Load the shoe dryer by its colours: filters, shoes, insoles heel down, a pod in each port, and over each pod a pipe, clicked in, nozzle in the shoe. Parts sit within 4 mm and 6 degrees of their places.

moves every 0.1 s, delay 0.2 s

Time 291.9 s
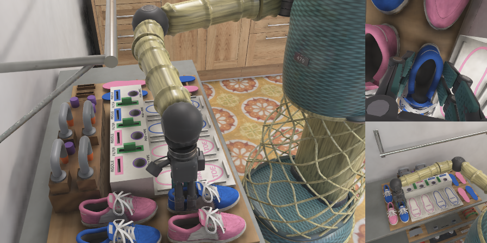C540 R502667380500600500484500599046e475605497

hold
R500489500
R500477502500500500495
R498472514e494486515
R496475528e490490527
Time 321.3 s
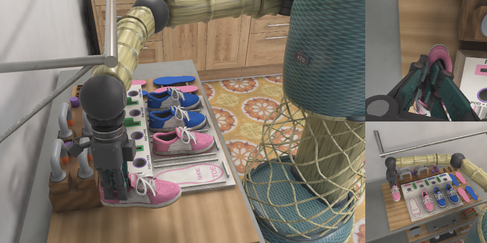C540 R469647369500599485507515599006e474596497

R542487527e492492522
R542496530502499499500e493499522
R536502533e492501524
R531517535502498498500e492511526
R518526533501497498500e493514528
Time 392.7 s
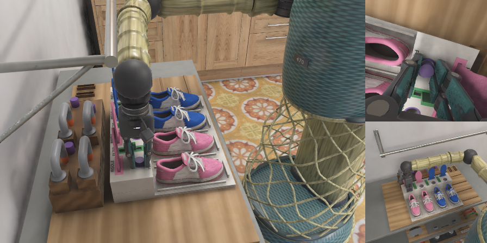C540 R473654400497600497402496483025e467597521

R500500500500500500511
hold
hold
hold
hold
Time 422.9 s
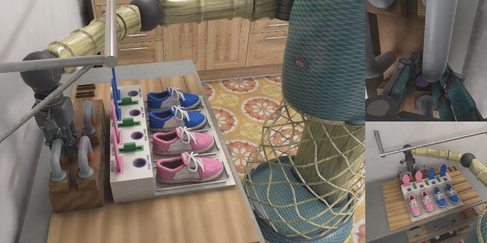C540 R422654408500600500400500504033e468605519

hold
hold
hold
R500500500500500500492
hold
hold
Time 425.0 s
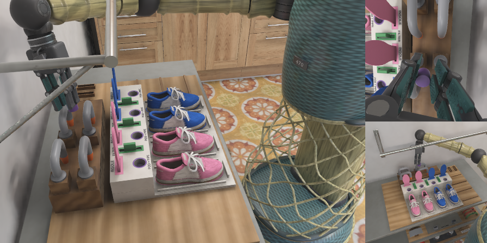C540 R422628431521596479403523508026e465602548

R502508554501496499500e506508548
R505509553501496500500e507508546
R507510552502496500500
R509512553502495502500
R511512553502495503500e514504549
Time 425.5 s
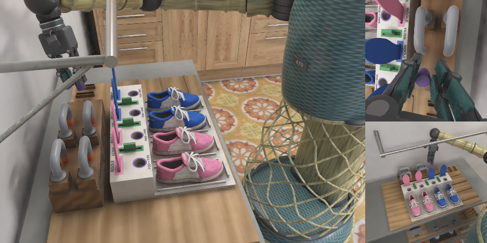C540 R422631460523595480403524502026e468607574

R514512552502495504500e517506550
R516514551502495505500e519506549
R522514546502495507500e522503550
R530515540502495508500e523500547
R540514526503496508500e521500539
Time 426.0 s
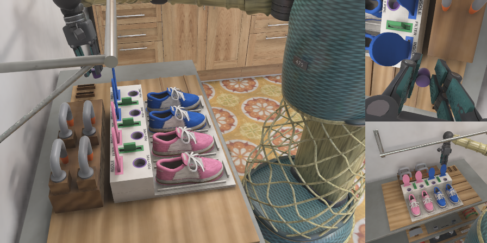C540 R428638488517597484402516494026e477609602

R548512512503496508500e517500529
R549508494504496507500e507502512
R545503479504497507500e496500494
R533502463506497506500e482500469
R520503454507497504500e475502455
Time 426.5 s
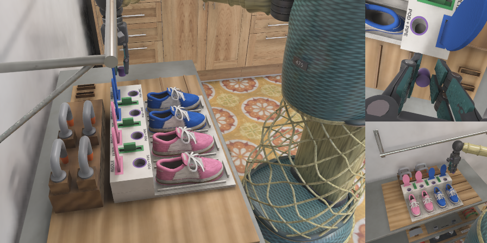C540 R451644496502599490401501486026e483609613

R509506456506497502500e477503454
R503508465504498502500
R501505481
hold
hold
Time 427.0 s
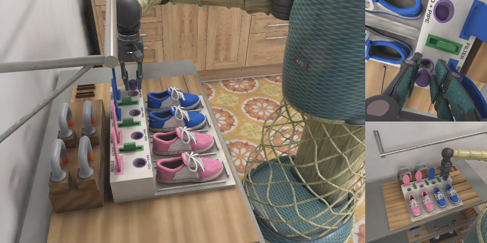C540 R459647476496600500402496482026e474610594

R500499499
R500500499
R500503501
R500506502499501500500
R500509502
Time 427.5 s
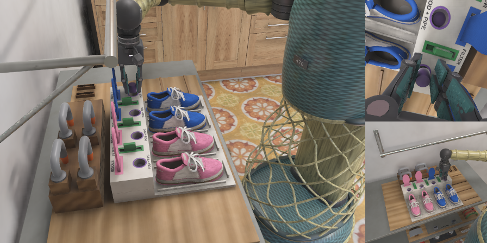C540 R459647475496600499402496482026e474610594

R500510501
R500512500
R501513499
R501509500
hold
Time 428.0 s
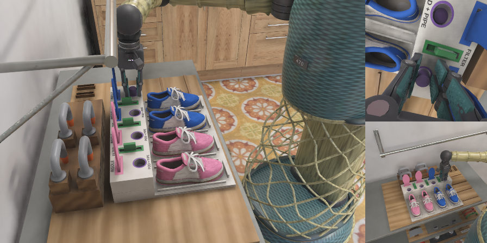C540 R459653476496600498402495483026e474611595

R500499500
Re500504499
hold
hold
R500499500500500500510
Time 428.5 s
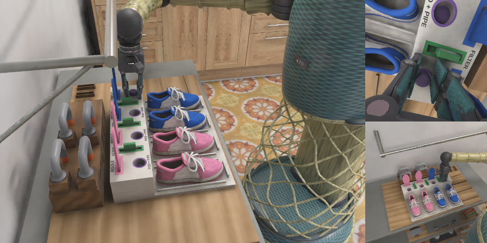C540 R459654476496600498402495483026e474613595

hold
hold
R501500499
hold
hold
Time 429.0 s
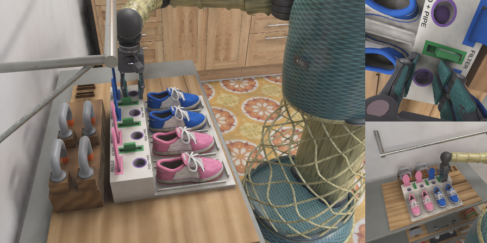C540 R458654476496600498402496483036e474613595

hold
R500488500
R501476498499500500500
R506470490493498500500e500493501
R510472480487495500504e501498502
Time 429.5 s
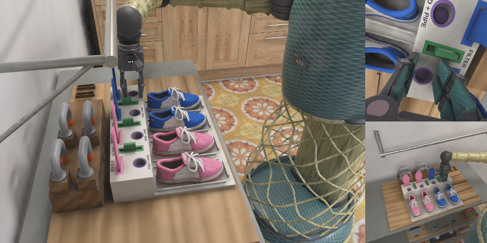C540 R459648475496600496402495483036e474610595

R511478475484494500500e502503504
R510483473483494500500e502505504
R509486472482493500500e503509505
R507486471482493501500e503511505
R506486470482493501500
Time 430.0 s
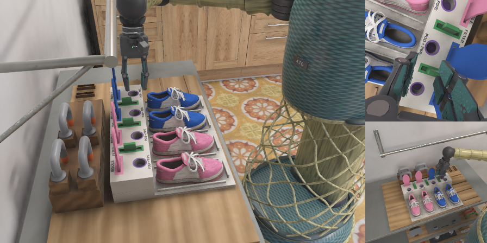C540 R464638463498595470404490474040e475612596

R505487470482494500500
R503485470481494500500
R500484470481494500500e501515499
R494484470481494500500e500518495
R486485471482495499500e500519495
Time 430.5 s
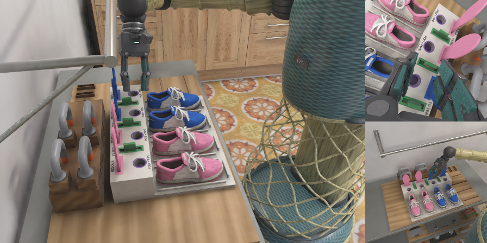C540 R466630447503580441408479468040e475617596

R471486475486497496500e497514487
R458487479491499493500e494510480
R454487479500501492500e488499467
R457488475509502492500e483487453
R467495466514504494500e481479441
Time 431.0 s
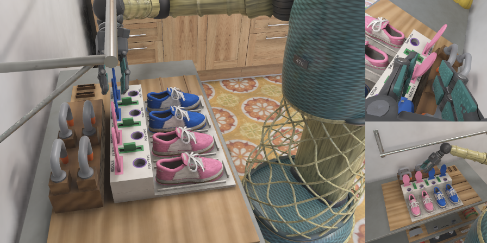C540 R449623434513567427407482467040e472622586

R479505458517505495500e484478437
R488514453518505497500e487479431
R494518452519505498500e491478429
R499519452519505500500e496478432
R502516454519505502500e500478431
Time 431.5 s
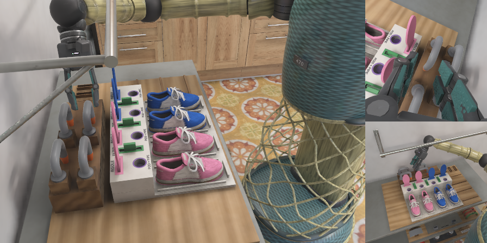C540 R438626412516585449404501472040e465611551

R504513458519505504500e504476435
R505510463518505506500
R505504472515504507500
R505501480512503506500e508483461
R503500490507501504500e505492478
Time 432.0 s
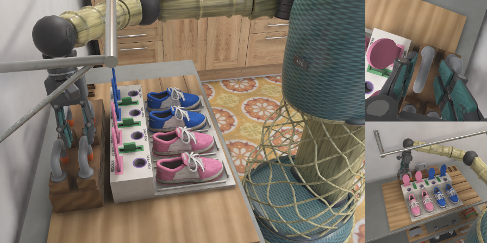C540 R440632392507597477402502480040e468599519

R501501496502500502500
hold
hold
R501507500500501500500
R501515501500502500500
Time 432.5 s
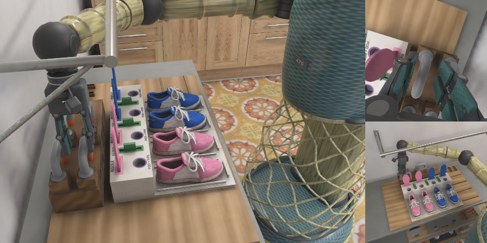C540 R441632389503598483402500481040e469597513

R500521501e499513503
R500523501
R500522500
R500516500
R501509500
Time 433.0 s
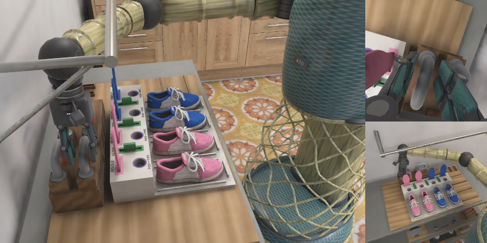C540 R441643389503599483401500483040e469602515

hold
hold
R500499500500501500470
hold
R500500500
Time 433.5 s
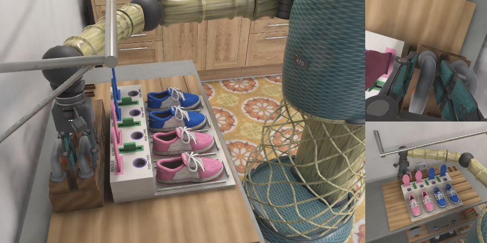C540 R441645389503598483401500483035e469603515

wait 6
R500501500
hold
hold
R501490500e500498498
R502479498500502499500e500494496
R506476489500514495500e503492488
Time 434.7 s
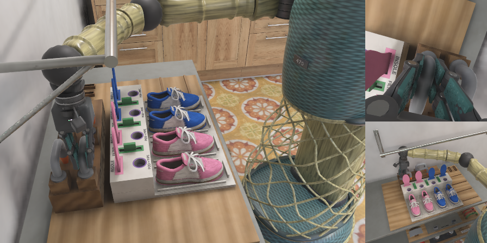C540 R441644389503598483401500484020e469603515

R510481479500527491500
R508491468501533489500
R504497462500534490500e511500464
R508501461499535492500
R515506466500536495500e509503477
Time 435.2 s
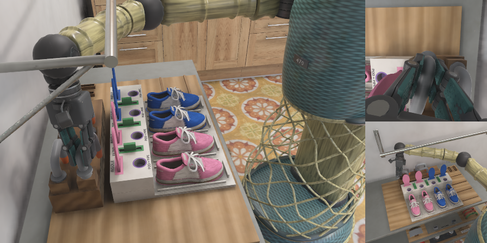C540 R444636379509598481404513523020e472599502

R529511482501535498500e501506495
R541515498502533501500e495507513
R546515512502531502500e491503522
R546512520503528502500e492500522
R539501528504524503500e493493521
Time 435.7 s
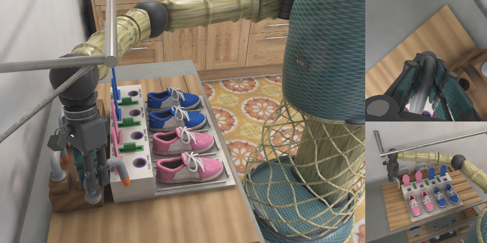C540 R458641369499598478438517576020e473601501

R532493538506521503500e493487523
R522490546507517503500e493488525
R513493549508514502500e493489527
R507499543508511501500e495491522
R504502533507509501500e497495516
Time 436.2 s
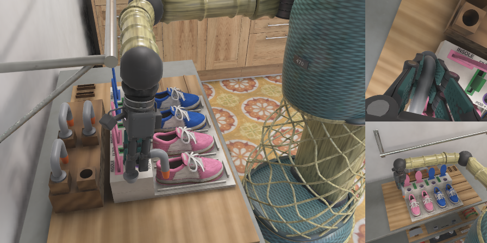C540 R475640388485598488472507596020e469597515

R503503519
hold
hold
R500500500
hold
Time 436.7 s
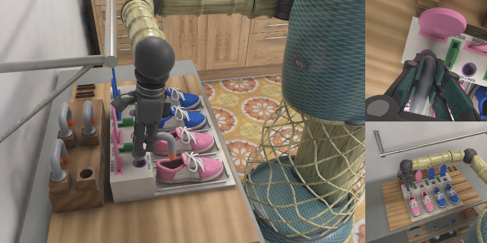C540 R477641400483598497482500598020e468595520

hold
R500499500
hold
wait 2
R500507500500501501500
R500514500500502501500
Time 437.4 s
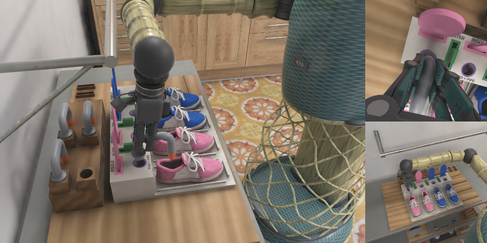C540 R477641400483598497481500598020e468595520

R501515500
R501512500e499508500
R501510500e500509500
R500509500e500507499
R500507500e500505500
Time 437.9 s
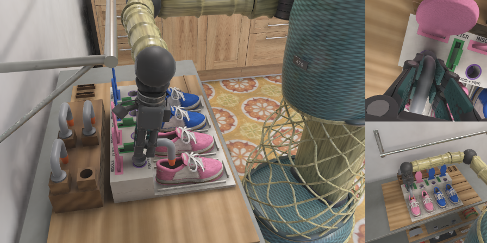C540 R477647400482598497483500599020e467598520

hold
hold
hold
R500506500
R500512500
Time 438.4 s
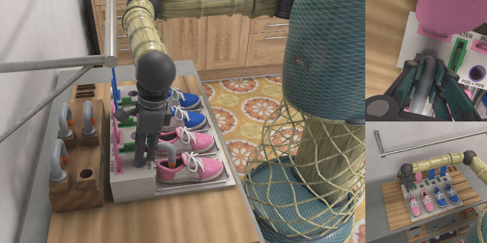C540 R477649400482598497483500599020e467599520

R500517500
R500521500
R500521501
hold
hold
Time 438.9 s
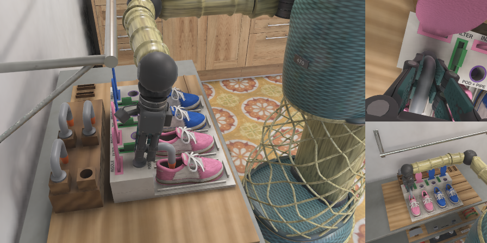C540 R477649400480598496483500599020e467598520

R499510501e500510499
R499500501e500504500
R500498501
hold
hold
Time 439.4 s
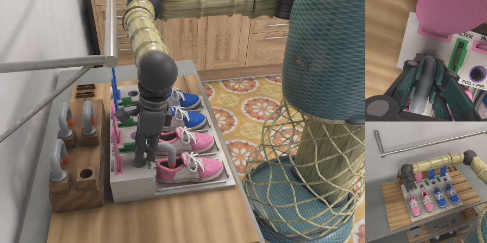C540 R477649400481598496483500599020e467599520

R500498500501500499516
hold
hold
hold
hold
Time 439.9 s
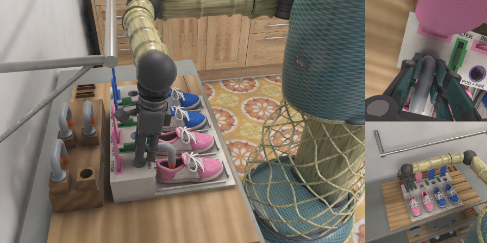C540 R477649400482598497483500599036e467599520

hold
hold
hold
R501500500
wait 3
R500488499
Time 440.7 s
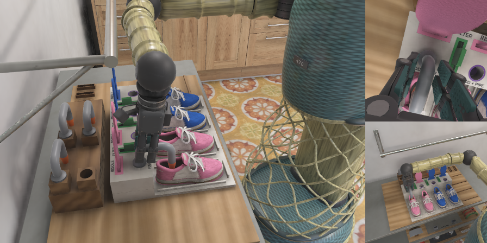C540 R477649400482598497483499599036e467599520

R500475499e501487497
R501466495500498501500e502483494
R501469489501494501504e503485489
R498481471503485501500e507489474
R495498456504476501500e511494460
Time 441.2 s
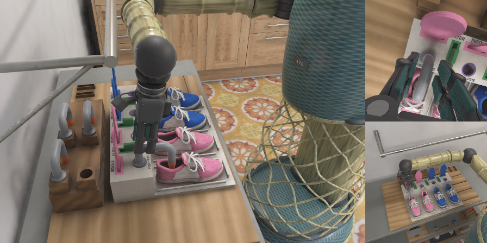C540 R477637398481598497479499598039e468593517

R488515451505471501500e513503457
R478521455504469501500e512507462
R466521467503468499500e509511473
R456514479501467496500e504510486
R452506498499468495500e498510505
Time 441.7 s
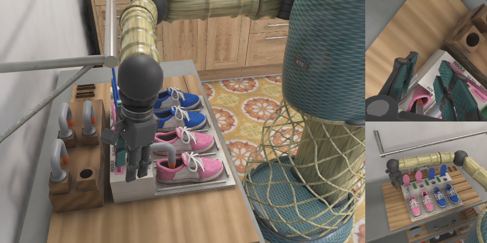C540 R468642375484599496433492574040e475594497

R452497516496469495500e491506521
R458495533495470495500e487510537
R464491542494472496500e484507547
R476495549494474497500e485510555
R483491551494476499500e487507557
